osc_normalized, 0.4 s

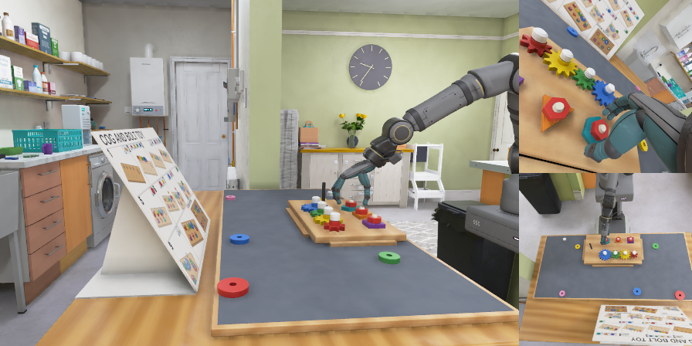R 575 -5 58, 0 0 -100, 94 -33 0, 55, tips 13 6 104, 17 73 105, 4 74 105. Base. Camera 913 880 265, -10 -98 -14, -100 10 1

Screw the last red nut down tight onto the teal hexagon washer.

[0.008, -0.003, 0.005, 0.000, 0.000, 0.000, -0.19, -0.004, 0.029, 0.000, -0.002, -0.017, 0.002, -0.001, -0.012, 0.000, 0.000, 0.000, 0.000]
